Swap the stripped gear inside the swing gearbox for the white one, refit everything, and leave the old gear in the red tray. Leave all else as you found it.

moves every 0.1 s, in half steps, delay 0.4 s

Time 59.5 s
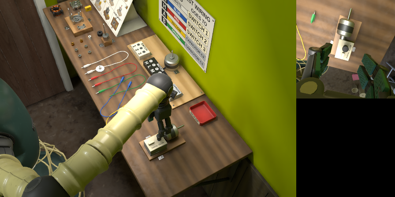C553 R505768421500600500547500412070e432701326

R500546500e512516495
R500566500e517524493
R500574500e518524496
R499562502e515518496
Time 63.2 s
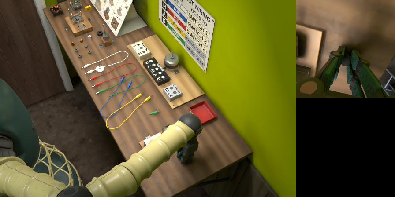C553 R530807407500600500547500412017e447719326

hold
R499486502
R500464500
R487444504500500500490e485482495
R466434510e477476488
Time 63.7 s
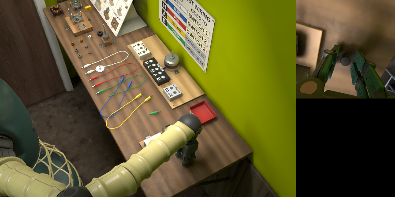C553 R530807407500600500548500412036e447720326

R443436516e469472482
R421442523e463470479
R405454529e460470478
R398466530e462474479
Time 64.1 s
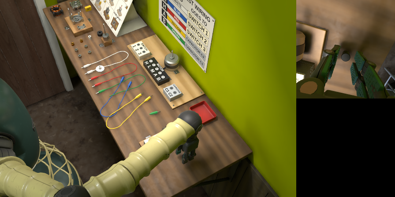C553 R528799407500600500548500412027e444716324

R406486527e469482482
R425512521e482492487
R453532514e497502492
R481538506e506508496
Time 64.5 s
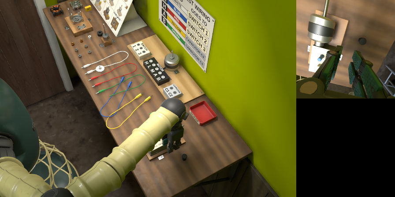C553 R510787413501600500548500412026e435709319

R496532500e507510499
hold
hold
R499498502500500500474
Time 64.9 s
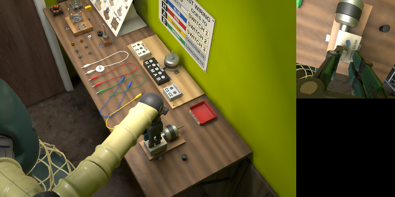C553 R496790417500600500548500412026e433709318

hold
hold
R500500500
hold
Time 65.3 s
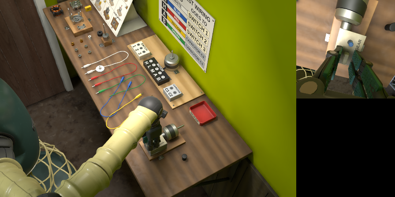C553 R496793416500600500548500412026e434709318

hold
R500494500
R500486500
R500472500
R500460500
R499464502
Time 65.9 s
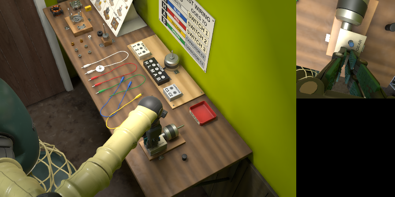C553 R496793416500600500548500412009e434709318

R501468498e492494498
R512476481e493504487
R522490460e492514476
R533514438e494528463
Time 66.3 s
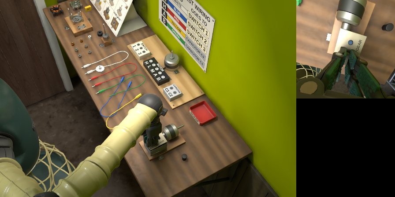C553 R496787416500600500548500412009e432707318

R540536424e495540457
R541554422e498546459
R536566433e502544465
R525568454e507536477
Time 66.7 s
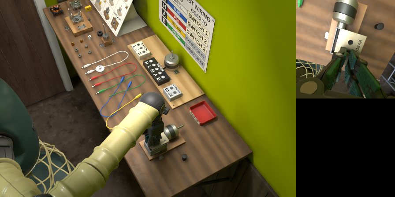C553 R500784410500600500548500412009e430710313

R514560476e508526488
R504544491
R501528498
R498514499
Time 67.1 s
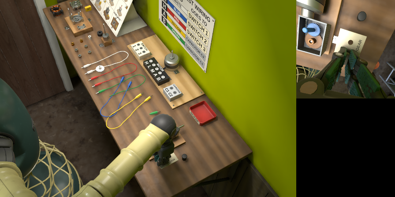C553 R508797394499600500548501412009e431720305

R497508501
R499504502
hold
hold
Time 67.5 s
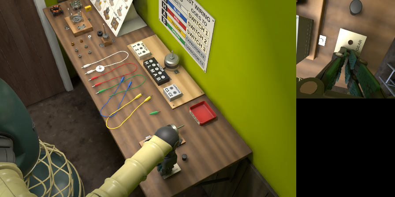C553 R510805392500600500548500412009e432722305

R499500502500500500517
hold
hold
hold
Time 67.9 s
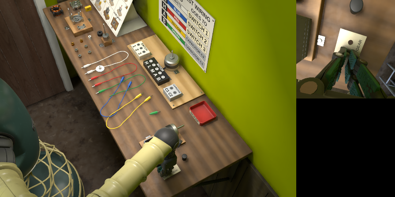C553 R509806392500600500548500412009e432722305

R500496500
R500482500
R498464504500500500510
R492448521e496480509
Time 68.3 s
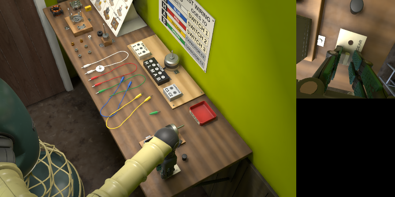C553 R509806392500600500548500412027e432722305

R487440540e501472521
R483438561e504462536
R479440574e508456547
R475446581e510456552
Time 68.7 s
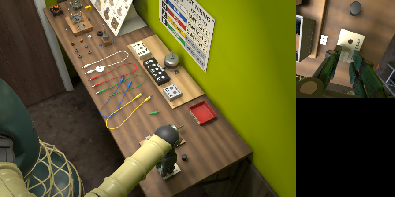C553 R509799394500600500548500412037e431720305

R476454580e510458552
R482474563e509472540
R488494543e509486527
R493502523
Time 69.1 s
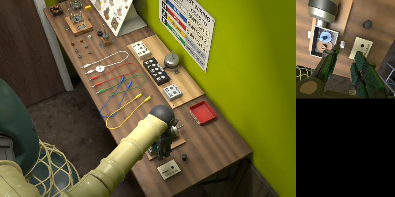C553 R504786409500600500548500412036e432710315

R496502507
hold
hold
R500522500500500500488
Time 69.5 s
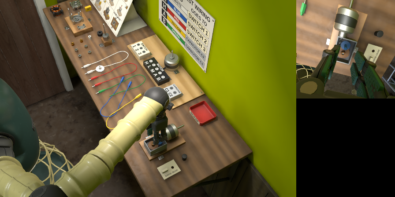C553 R502783419500600500548500412036e434706322

R500544500
R500548500
R500536500e511514496
R499518502
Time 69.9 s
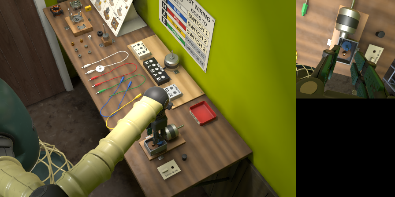C553 R501785419500600500548500412036e434707322

R499506502
hold
R498500499500502500476
hold
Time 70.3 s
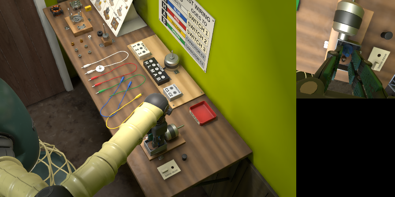C553 R501793419500600500548500412024e437709322

hold
hold
hold
hold
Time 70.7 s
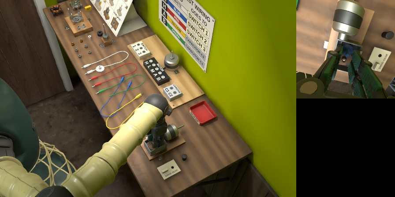C553 R501794419500600500547500412013e437709322

R499484502
R499470502
R499458502
R498456504e491490500
R490464520e496488509
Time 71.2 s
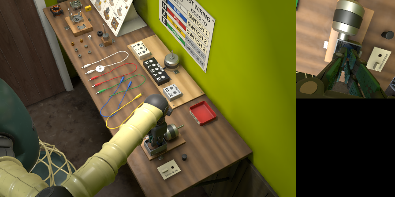C553 R501793419500600500547500412008e436709322

R480482539e502482523
R467504562e510480538
R457522577e516480548
R455538581e522484555
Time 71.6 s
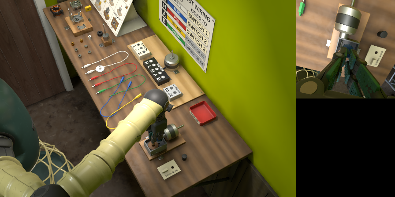C553 R501785420500600500547500412008e434706323

R459546573e523490552
R468552555e522498540
R480548535e518504527
R490538515e513508513
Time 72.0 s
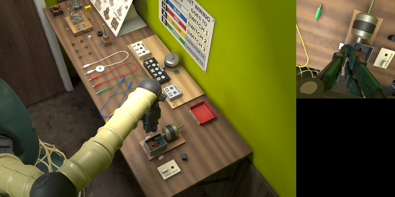C553 R493787434500600499547499412008e438701333

R496528503e508508502
R500516500e505506498
R500508500
R500504500
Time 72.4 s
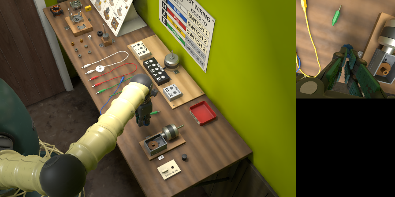C553 R487797444500600500547500412008e442701341

hold
hold
hold
R499500502500500500516
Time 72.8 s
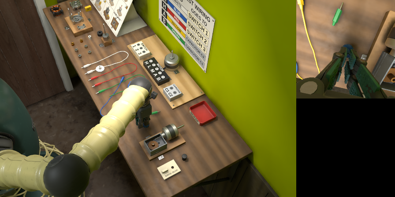C553 R487801444500600500547500412008e443702341

hold
hold
hold
R500498500
R500486500
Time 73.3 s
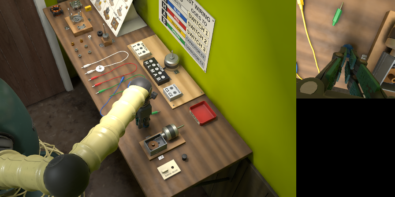C553 R487801444500600500547500412023e443702341

R500474500
R497464501
R501460498498500499495
R512460481e487498480
R523464462500500500500
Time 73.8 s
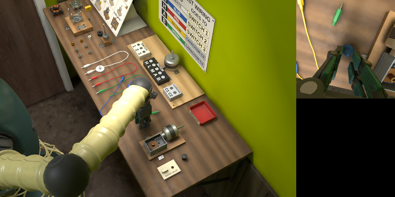C553 R487799444499600500547500412024e442701340

R535474439
R544482426e486520444
R546494422e490528444
R543506428e491528451
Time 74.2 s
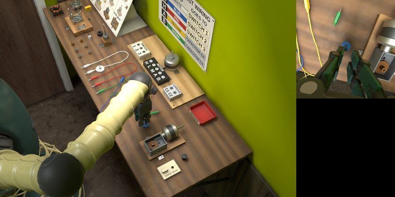C553 R489790441500600500547500412019e439701336

R530514448
R517518470
R506512487
R502504496
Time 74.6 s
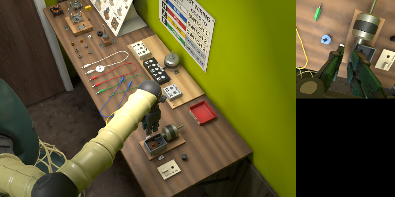C553 R498788425500600500547500412019e436706324

hold
hold
R499514502
R499528502
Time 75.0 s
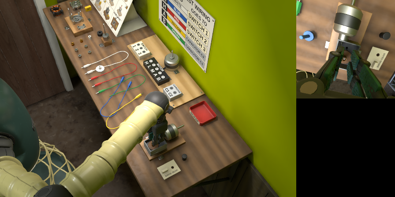C553 R502791419500600500547500412019e436708322

R499530502
R497522501
R499510502
hold
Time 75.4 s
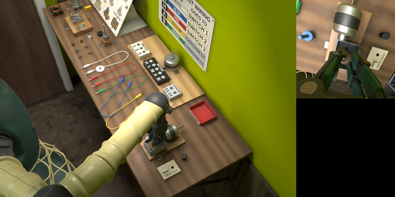C553 R502793419500600500547500412019e437708323

R500498500
R498498499500498500481
hold
hold
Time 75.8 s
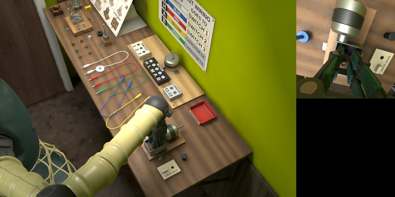C553 R502797419500600500547500412019e437709323

hold
hold
hold
R500488500e500502496
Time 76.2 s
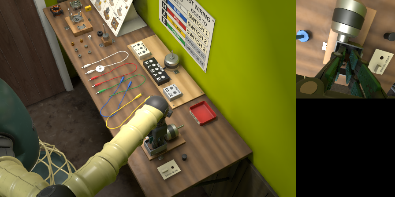C553 R502797419500600500548500412012e437709323

R500476500e496500496
R500466500e492492498
R503462504e492488503
R521460517e504486522
R541464534e519486543
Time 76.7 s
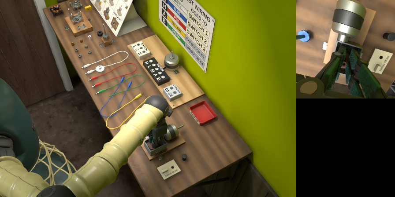C553 R502794419500600500548500412012e437709322

R564476552e535488564
R576486563e545494580
R583494566e548502587
R585498567e548510587
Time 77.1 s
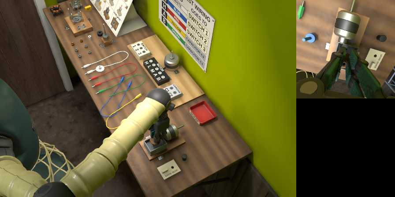C553 R506786423500600500548500412012e438706327

R585502567e548516587
R583506566e546520588
R583510566e545526589
R583514566e543534593
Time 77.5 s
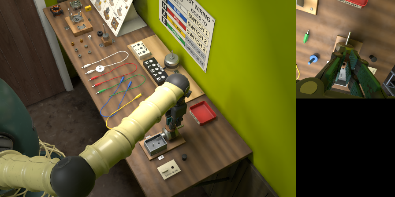C553 R524784436499600499548500412012e449707346

R581520565e539538593
R577526561e537546588
R557530546
R535532529
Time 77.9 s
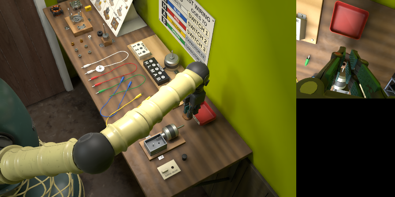C553 R543785451499600499548500412012e459713367

R517516511
hold
R500498500
hold
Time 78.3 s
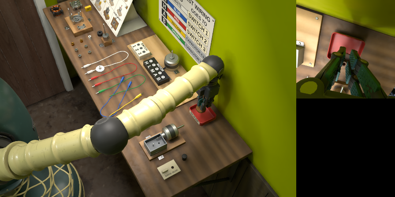C553 R556792461499600499548500412012e466722383

R500504500
R498526499
R496548498
R498550499
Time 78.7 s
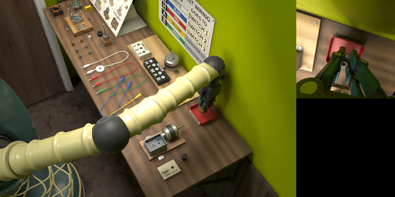C553 R556792462500600500548500412012e466722383

R498536499
R498522499
R500512500
R500506500
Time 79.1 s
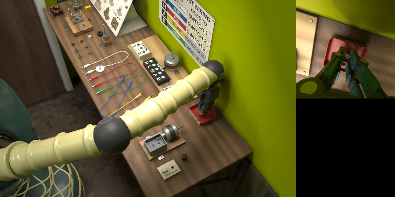C553 R556801461500600500548500412012e467724383

hold
hold
R499502502500500500515
hold
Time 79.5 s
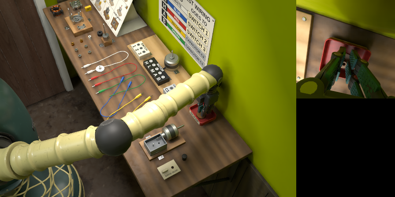C553 R556804461500600499548500412012e468725383

hold
hold
R500490500
R500478500e496496494
R499462502501500498513e496492494
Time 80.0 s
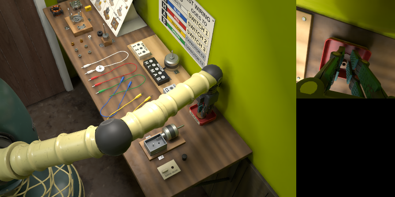C553 R556804461500600499548499412028e468725383

R500448500
R500452500
R499476502
hold
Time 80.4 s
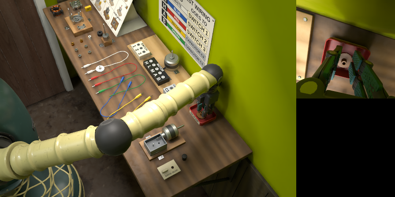C553 R556801461500600500548500412031e468724382

hold
R497498501
R497494501
R500488500
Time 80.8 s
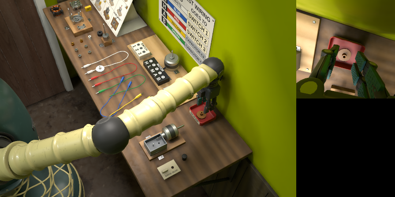C553 R556794461501600500548500412040e466722382

R487480507500500500522
R465474521
R440474535
R421480546e479464494
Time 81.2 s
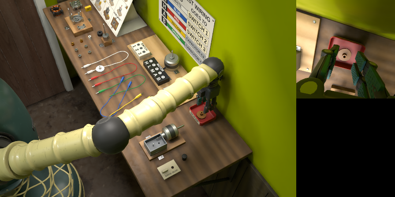C553 R556793461501600500548500412040e466721383

R409486553e479466494
R406490554e478464500
R403494555e479466507
R405496556e479468510
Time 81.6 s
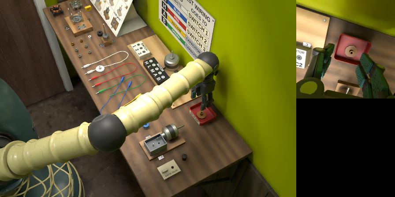C553 R546788467501600500548499412062e462714382

R405498556e479470514
R405498556501500503500e479470519
R405498556e479472523
R405500556e480474526
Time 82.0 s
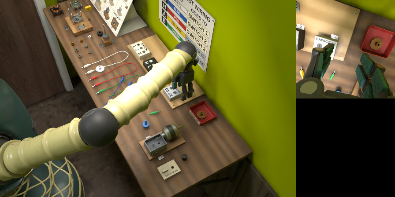C553 R526786479501600500548499412062e457707383

R405502556e479476530
R406502554e479476532
R403504555e479478537
R406504554e479478538
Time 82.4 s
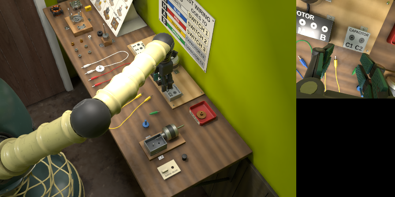C553 R505786491501600500548500412062e452700388

R408506555e479480543
R408506555e478482545
R406508554e477482547
R405508556e475484550
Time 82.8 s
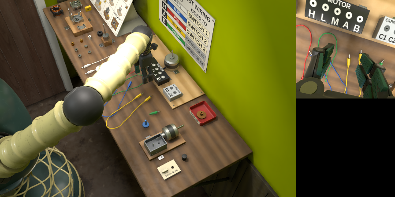C553 R484787503501600500548500412062e447694395

R406512554e474486552
R406514554e472488555
R409518553e473490558
R411522552e475494559
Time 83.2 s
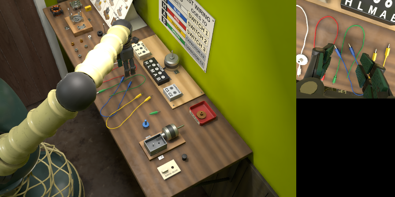C553 R463788515501600500548500412062e441690406

R424528545e478500554
R447532530e487504540
R472524515e495506524
R490510506e500504509
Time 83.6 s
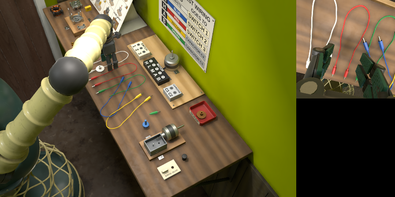C553 R443792527500600500548500412062e435687419

Re502502501
hold
hold
R501518498500500500462
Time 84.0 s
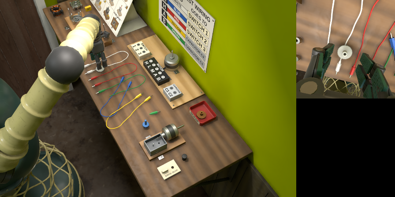C553 R433798533500600500548500412062e432688425

R502534496
R501534498
R500524500e509510509
R498514499
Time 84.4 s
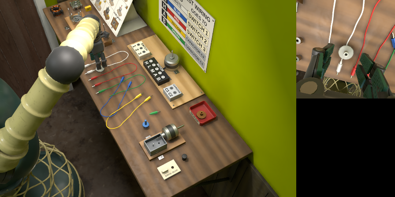C553 R433798533500600500548500412062e433688426

hold
R500500500
R500498500500500500476
R500500500
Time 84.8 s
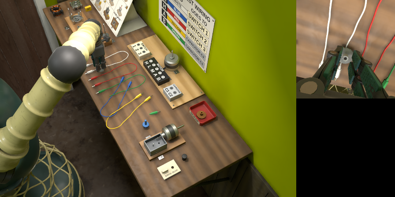C553 R433805533500600500548500412024e434690427

hold
hold
hold
hold
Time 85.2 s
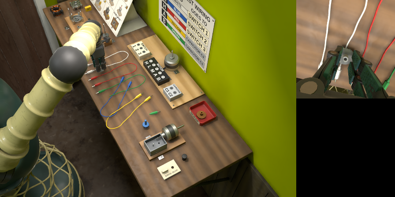C553 R433805533500600500548500412010e434690427

R500492500
R502484496
R513474478
R525468454
